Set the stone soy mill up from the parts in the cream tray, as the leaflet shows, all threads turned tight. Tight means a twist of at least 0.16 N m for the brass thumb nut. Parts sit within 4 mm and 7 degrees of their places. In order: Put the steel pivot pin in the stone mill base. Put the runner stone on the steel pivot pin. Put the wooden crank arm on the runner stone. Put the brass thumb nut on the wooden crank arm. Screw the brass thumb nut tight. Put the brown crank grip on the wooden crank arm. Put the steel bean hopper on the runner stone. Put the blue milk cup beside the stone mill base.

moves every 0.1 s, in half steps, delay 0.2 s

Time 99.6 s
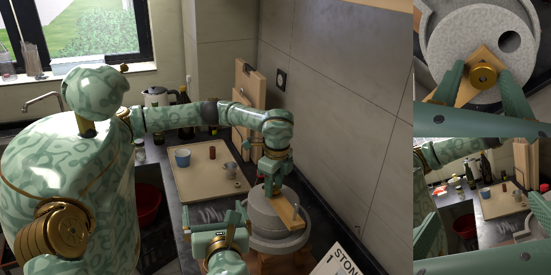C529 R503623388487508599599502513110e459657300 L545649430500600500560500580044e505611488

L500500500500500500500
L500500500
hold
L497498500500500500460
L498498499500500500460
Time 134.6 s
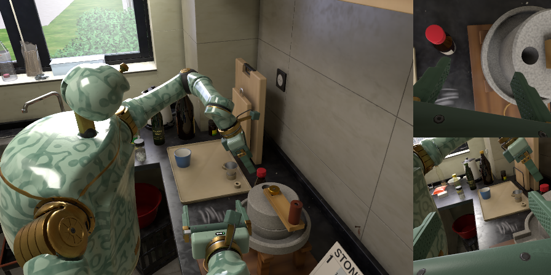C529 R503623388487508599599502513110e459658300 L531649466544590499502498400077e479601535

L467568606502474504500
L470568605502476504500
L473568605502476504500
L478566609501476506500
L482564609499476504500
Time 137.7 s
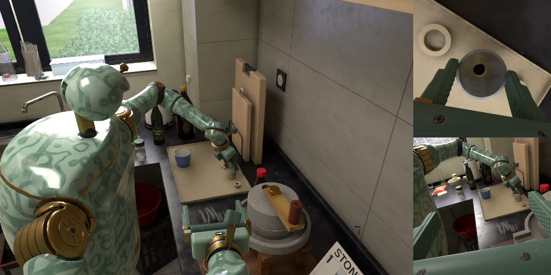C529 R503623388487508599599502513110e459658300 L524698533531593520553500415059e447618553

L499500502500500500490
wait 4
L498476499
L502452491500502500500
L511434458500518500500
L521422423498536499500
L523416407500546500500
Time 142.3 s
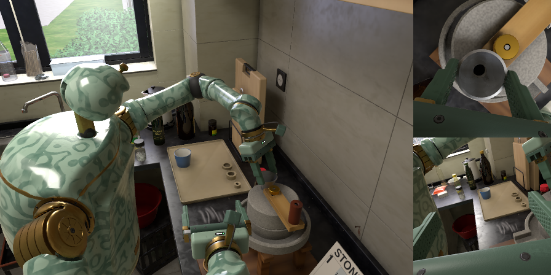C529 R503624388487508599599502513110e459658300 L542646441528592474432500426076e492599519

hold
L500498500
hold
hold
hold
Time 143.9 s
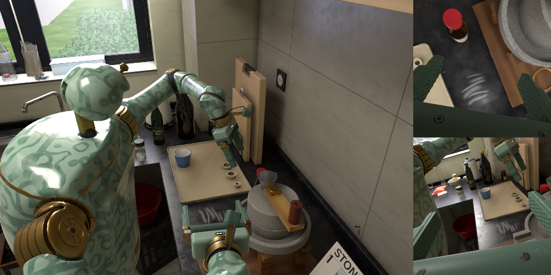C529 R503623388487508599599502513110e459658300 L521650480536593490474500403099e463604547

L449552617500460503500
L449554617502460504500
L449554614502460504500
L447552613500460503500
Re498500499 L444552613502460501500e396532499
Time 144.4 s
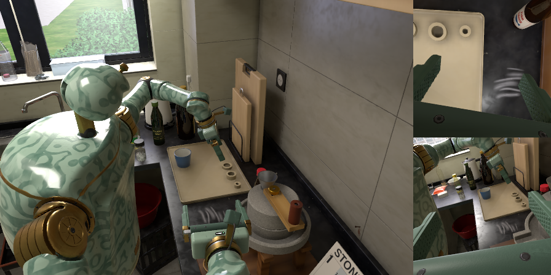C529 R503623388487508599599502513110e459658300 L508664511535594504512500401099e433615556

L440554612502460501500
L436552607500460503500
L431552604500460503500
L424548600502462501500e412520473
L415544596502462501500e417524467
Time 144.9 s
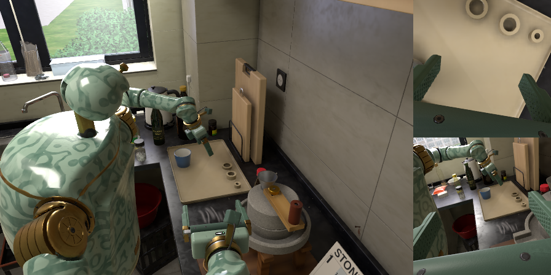C529 R503623388487508599599502513110e459657300 L493678541530594516548500412099e406621553

L403540582499460502500
L400532565499462502500
L434516538502476501500
L479504511
hold
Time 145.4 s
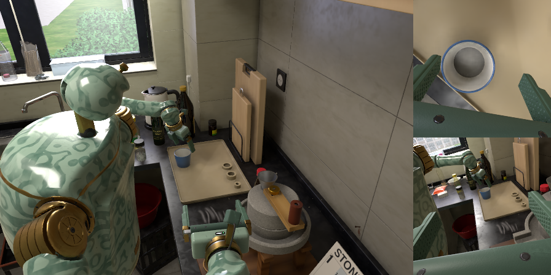C529 R502623388487508599599502513110e459657300 L470687561523594524573499432099e386625543

hold
hold
hold
L498514506
L497528510e503512500
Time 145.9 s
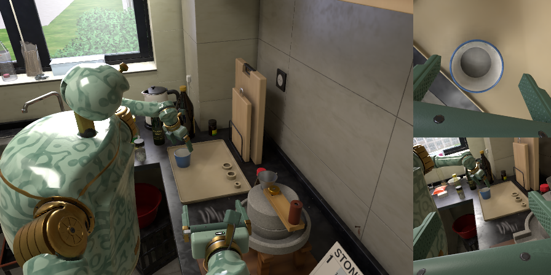C529 R503623388487508599599502513110e459657300 L470687561522594524574500432099e386624543

L497534508e501516498
L498534503e503514500
L500532500e504512501
L500530500e506510502
L498520499
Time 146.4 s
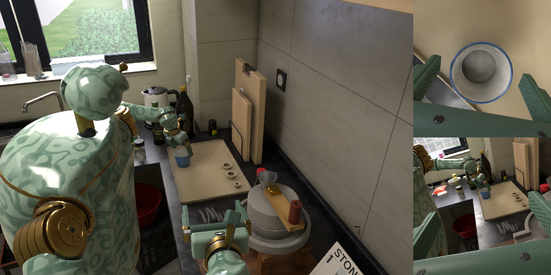C529 R503623388487508599599502513110e459657300 L470696563522594524574500432099e387628543

L498510499
hold
hold
L500498500500500500460
L500498500500500500460
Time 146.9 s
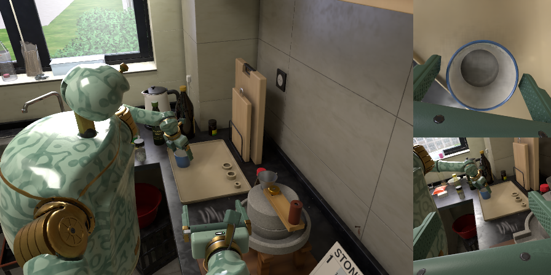C529 R503623388487508599599502513110e459658300 L470699563522594524574500432099e387629543

L500500500500500500460
L500500500500500500490
L500500500500500500490
L500500500500500500490
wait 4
L499500502e500488503
L499498502e506470509
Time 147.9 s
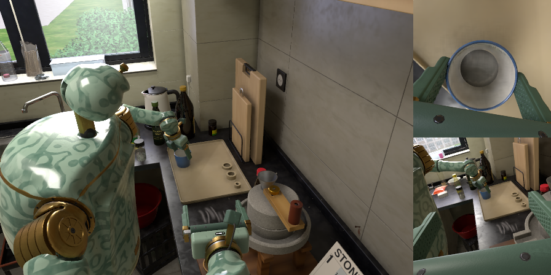C529 R503623388487508599599502513110e459658300 L470699563522594524574500432078e388629544

L499498502e512456514
L499498502e516452515
Le518454513
L499496502e519456512
Le514466508
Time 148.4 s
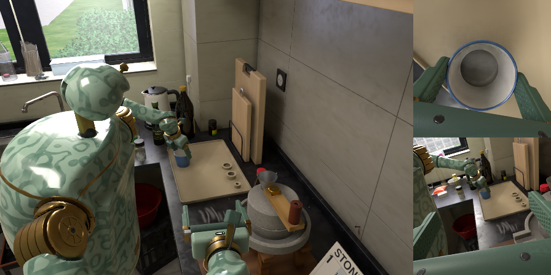C529 R503623388487508599599502513110e459658300 L470700563522595524574500432078e391618547

hold
hold
L504496498
L518480489500502500500
L541464476500506500500
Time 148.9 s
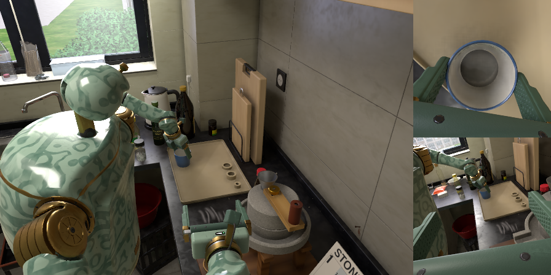C529 R503623388487508599599502513110e459657300 L470699563522595524574500432078e393614548

L569466449500510500500
L587476425500512500500
L587482408500512500500
L575486398500512500500
L563486390500514500500
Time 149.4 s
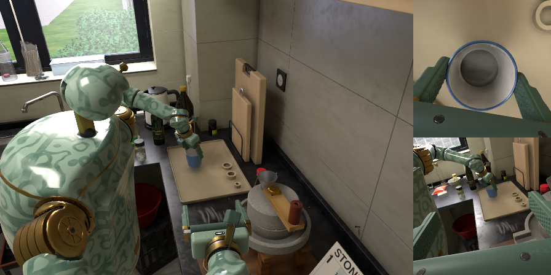C529 R503623388487508599599502513110e459657300 L488692547524595522567500426078e410614554

L554488386500514500500
L546490379498514499500
L539492376498514499500
L529494376500514500500e617514481
L523496374500514500500e624510469
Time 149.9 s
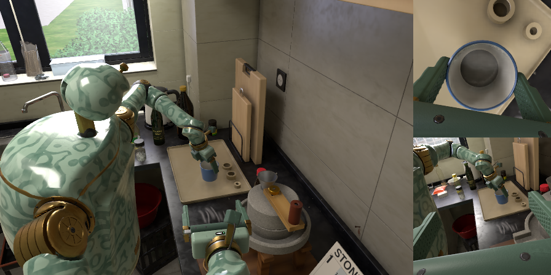C529 R503623388487508599599502513110e459657300 L502690515527595519558500418078e439618555

L516496374500512500500e627508456
L507498372500512500500e625510442
L500498372498514499500
L492500371498514499500
L483502374500514500500e606510400
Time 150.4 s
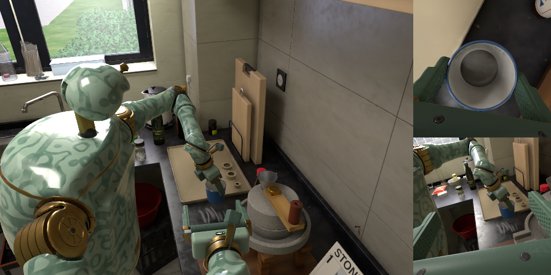C529 R503623388487508599599502513110e459657300 L505689479529594516547500412078e474621540

L476502373499514502500e604486380
L466502376497514500500e590468368
L455504381498514499500e574468356
L440506387500514500500e557482352
L435506400499512502500e536488359
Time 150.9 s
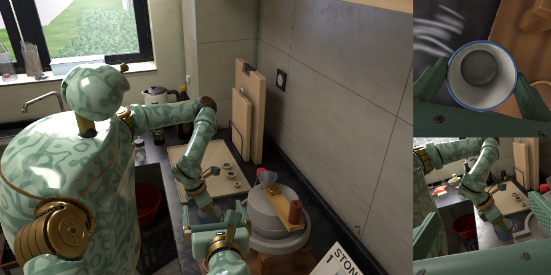C529 R503623388487508599599502513110e459657300 L497690446531594512535500406078e500617506

L456504442499508502500e516490416
L485500481
hold
hold
hold
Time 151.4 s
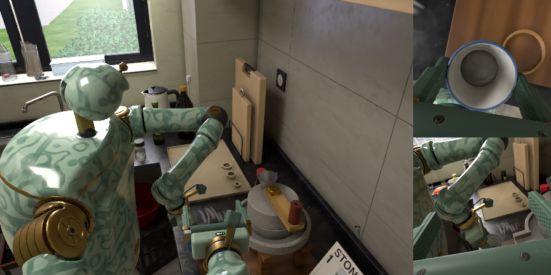C529 R503623388487508599599502513110e458657300 L487691432531595510530500405078e505616486

hold
L525500477
L552504454
L555506451
L545504457
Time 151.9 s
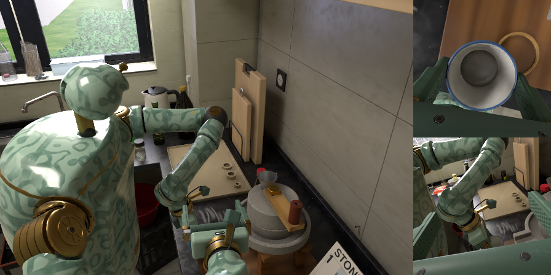C529 R503623388487508599599502513110e458657300 L493692427531595510530501405078e505616484

L535502467
L527504475
L519506482
L510506490
L505510496
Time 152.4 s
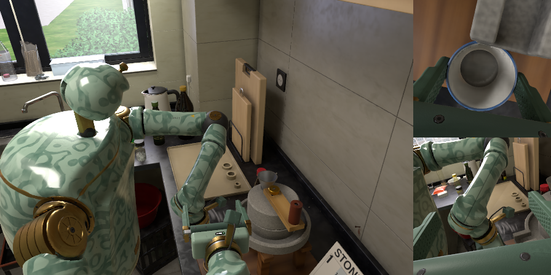C529 R503623388487508599599502513110e458657300 L502694418530595510530501405078e506618479

L500514500
L499510502
L500504500
L500504500
L497506500
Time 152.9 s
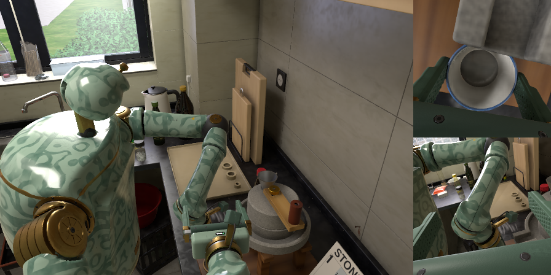C529 R503623388487508599599502513110e458657300 L503697417531595510530500405078e505620478

hold
hold
L500502500501500498522
hold
L500500500500500500500
hold
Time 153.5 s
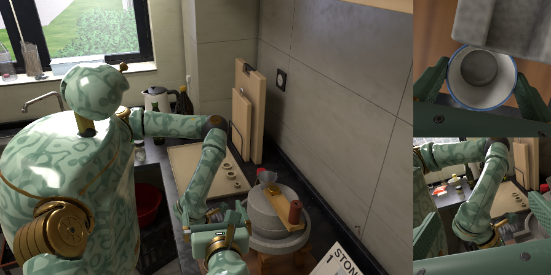C529 R503623388487508599599502513110e458657300 L503698417531594510530500405101e505621478

hold
hold
L490474497
L484446495
L484432495
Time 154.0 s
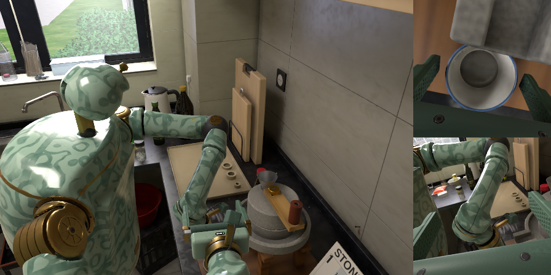C529 R503623388487508599599502513110e458657300 L502696417531595510530500405100e506619478

L487426500500498500504
L494418508
L499412512500498500504
L498412519499498502500
L498416529499496502500
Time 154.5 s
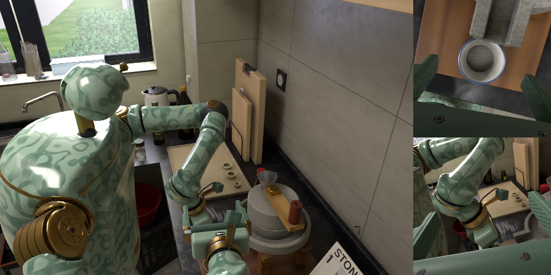C529 R503623388487508599599502513110e458657300 L499674419531594510531500405108e505605480

L501430546500494500500
L499446557502494501500
L500470540
hold
hold
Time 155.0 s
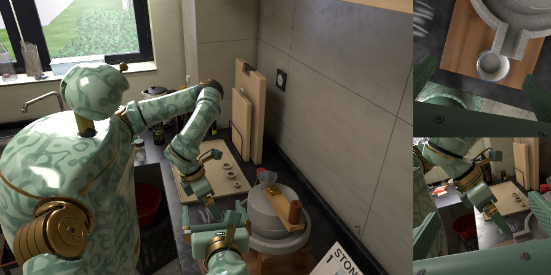C529 R503623388487508599599502513110e458657300 L499658430531595511534500406108e502595493

hold
L499498502
hold
hold
hold
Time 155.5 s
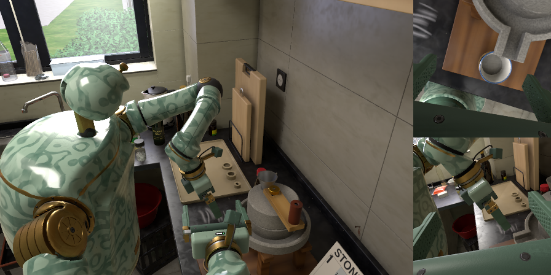C529 R503623388487508599599502513110e458657300 L500658430530595511534500406108e502594493

hold
hold
hold
hold
hold
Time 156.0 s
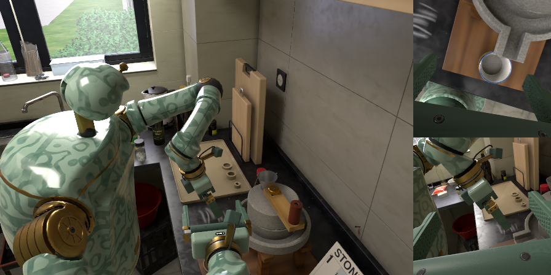C529 R503623388487508599599502513110e458657300 L500658430530595511534500406108e502594493

hold
hold
hold
hold
hold
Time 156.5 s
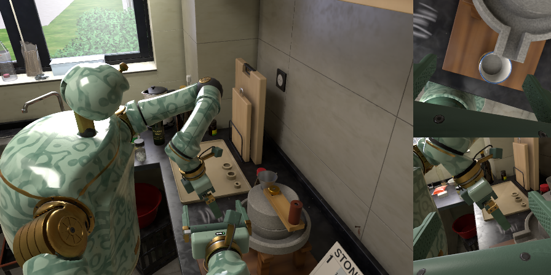C529 R503623388487508599599502513110e458657300 L500658430530595511534500406108e502594493

done
